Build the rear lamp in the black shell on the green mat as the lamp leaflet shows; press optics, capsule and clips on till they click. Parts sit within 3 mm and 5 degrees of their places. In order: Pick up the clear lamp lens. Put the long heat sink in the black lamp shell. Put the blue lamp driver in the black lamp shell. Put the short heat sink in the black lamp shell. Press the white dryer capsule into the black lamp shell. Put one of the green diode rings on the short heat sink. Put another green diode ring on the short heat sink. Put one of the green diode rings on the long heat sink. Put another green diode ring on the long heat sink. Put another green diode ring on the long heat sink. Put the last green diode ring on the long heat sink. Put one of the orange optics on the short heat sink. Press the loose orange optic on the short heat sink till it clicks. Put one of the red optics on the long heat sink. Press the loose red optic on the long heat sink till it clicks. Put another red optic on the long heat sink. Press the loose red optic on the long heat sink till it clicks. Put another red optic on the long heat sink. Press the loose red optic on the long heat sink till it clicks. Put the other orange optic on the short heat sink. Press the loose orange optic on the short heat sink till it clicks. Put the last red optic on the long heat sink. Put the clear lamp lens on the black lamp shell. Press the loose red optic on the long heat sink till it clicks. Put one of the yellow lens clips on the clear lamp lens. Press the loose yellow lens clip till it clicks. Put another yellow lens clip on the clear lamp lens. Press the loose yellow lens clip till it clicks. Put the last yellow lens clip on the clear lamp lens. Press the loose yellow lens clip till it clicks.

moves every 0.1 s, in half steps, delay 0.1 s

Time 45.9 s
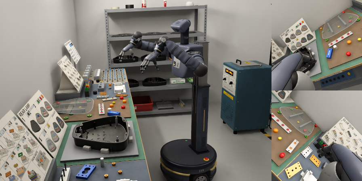C517 R477603822500600500405500470096t515488623i521606624m504606625r487607622l472604602e500582906 L519603712500600500595500530096t515512623i521394624m504394625r487393622l472396602e603602693

hold
R500494500 L500494500
R500480500e500482500 L500480500e500482500
R500464500e500464500 L500464500e500464500
R501454502e500456500 L501454502e500456500
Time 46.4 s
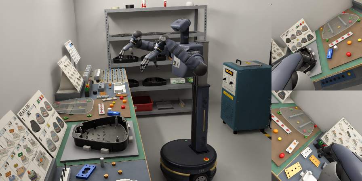C517 R477598822500600500405500470096t515488623i521606624m504606625r487607622l472604602e500578906 L519598712500600500595500530096t515512623i521394624m504394625r487393622l472396602e602598693

R501456502e500458500 L501456502e500458500
R500466500e498462501 L500466500e503460500
R500482500e500476503 L500482500e504476499
hold
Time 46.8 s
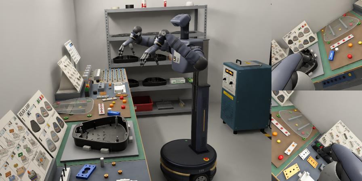C517 R477592822500600500405500470096t515488623i521606624m504606625r487607622l472604602e500570906 L520592712500600500595500530096t515512623i521394624m504394625r487393622l472396602e603590693

hold
hold
hold
hold
B500500504
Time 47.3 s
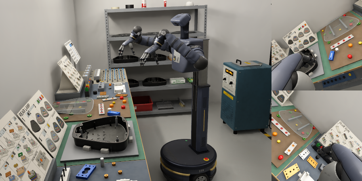C517 R477592822500600500405500470096t515488623i521606624m504606625r487607622l472604602e500571906 L520592712500600500595500530096t515512623i521394624m504394625r487393622l472396602e603590693

B500500512
B500500523
R500500497 B500500534
R502500496 B500500545
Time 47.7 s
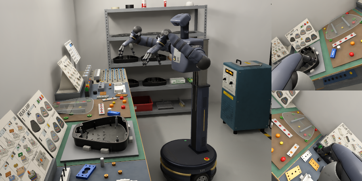C517 R478592812500600500407500463096t515488623i521606624m504606625r487607622l472604602e496571899 L529592705500600500593500538096t515512623i521394624m504394625r487393622l472396602e611590693

L505500496 B500500554
R503498497 B500500561
B500500567
R502498499 B500500573
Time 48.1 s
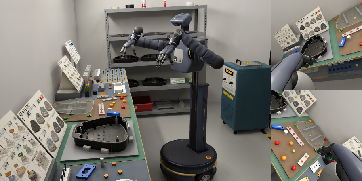C517 R485592787500600500416500446096t515488623i521606624m504606625r487607622l472604602e486570877 L555592692500600500584500554096t515512623i521394624m504394625r487393622l472396602e637590695

B500500577
B500500579
L503500500 B500500579
B500500578
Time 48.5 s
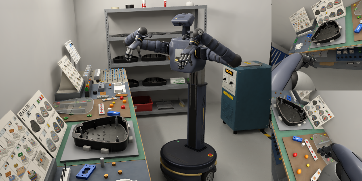C517 R498592761500600500429500430096t515488623i521606624m504606625r487607622l472604602e479570847 L586592683500600500571500571096t515512623i521394624m504394625r487393622l472396602e669590705

B500500576
B500500572
B500500567
B500500559
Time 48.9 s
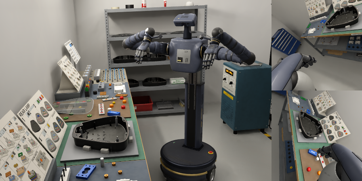C517 R519592736500600500448500415096t515488623i521606624m504606625r487607622l472604602e480570818 L623592682500600500552500586096t515512623i521394624m504394625r487393622l472396602e696590721

R498500501 B500500551
L497498500 B500500542
R497500503 L496498501 B500500532
B500500521
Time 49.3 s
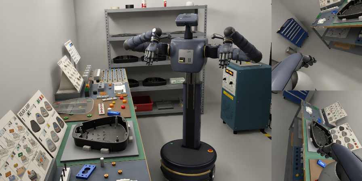C517 R530592727500600500458500409096t515488623i521606624m504606625r487607622l472604602e483570801 L640592684500600500542500591096t515512623i521394624m504394625r487393622l472396602e710590733

R497500503 L496500501 B500500510
B503500502
R496500501 B510500499
B519500499
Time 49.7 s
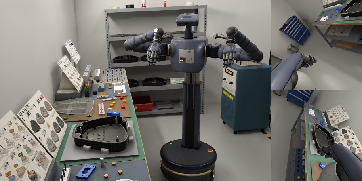C517 R531591725500600500459500409096t515488623i521606624m504606625r487607622l472604602e483570797 L642591684500600500541500591096t515512623i521394624m504394625r487393622l472396602e711590733

L496502493 B528500500
B536500500
B544500500
B551500500
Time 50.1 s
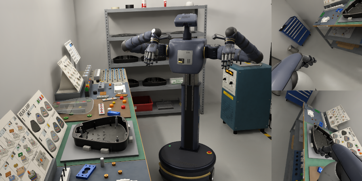C517 R524592711500600500459500409096t515488623i521606624m504606625r487607622l472604602e477570784 L635592670500600500541500591096t515512623i521394624m504394625r487393622l472396602e704590719

B556500500
B561500500
B565500500
B568500500
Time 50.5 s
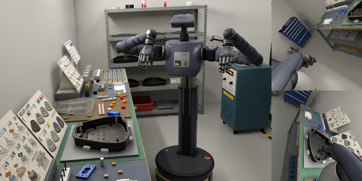C517 R514592687500600500459500409096t515488623i521606624m504606625r487607622l472604602e466570760 L624592646500600500541500591096t515512623i521394624m504394625r487393622l472396602e694590696

B570500500
B571500500
B569500501
B567500501
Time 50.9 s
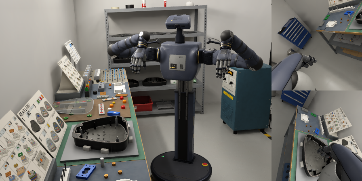C517 R501592659500600500459500409096t515488623i521606624m504606625r487607622l472604602e454570732 L612592618500600500541500591096t515512623i521394624m504394625r487393622l472396602e681590668

B564500500
B560500500
B554500500
B548500500
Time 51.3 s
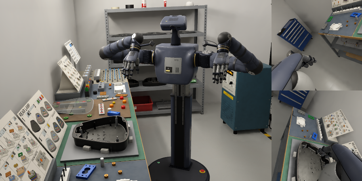C517 R491592635500600500459500409096t515488623i521606624m504606625r487607622l472604602e443570708 L601592594500600500540500591096t515512623i521394624m504394625r487393622l472396602e671590644

B541500500
R502498506 B533500500
B524500500
L502498506 B515500500
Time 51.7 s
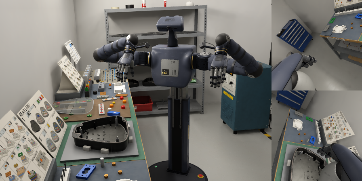C517 R485592621500600500459500409096t515488623i521606624m504606625r487607622l472604602e437570695 L595592580500600500540500591096t515512623i521394624m504394625r487393622l472396602e665590631

B507500500
B501500496
B500500489
B500500480
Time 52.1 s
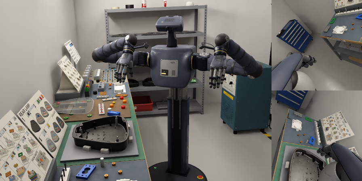C517 R482592622500600500458500409096t515488623i521606624m504606625r487607622l472604602e436571695 L592592579500600500542500591096t515512623i521394624m504394625r487393622l472396602e663590628

B501500472
L493502498 B501500464
R496500501 L494500500 B501500457
B501500450
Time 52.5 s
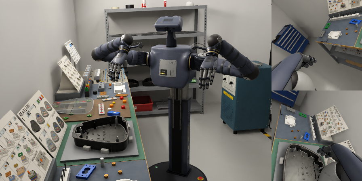C517 R472592629500600500449500414096t515488623i521606624m504606625r487607622l472604602e433571708 L577592576500600500551500586096t515512623i521394624m504394625r487393622l472396602e652590618

B501500443
B501500437
R498500501 B501500432
B502500427
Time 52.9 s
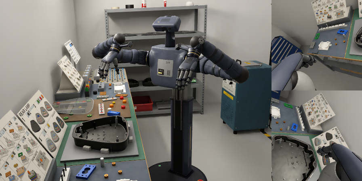C517 R455592648500600500434500425096t515488623i521606624m504606625r487607622l472604602e431571732 L548592576500600500566500575096t515512623i521394624m504394625r487393622l472396602e629590603

L498498501 B502500423
B502500421
R500500503 B502500419
L500500503 B502500417
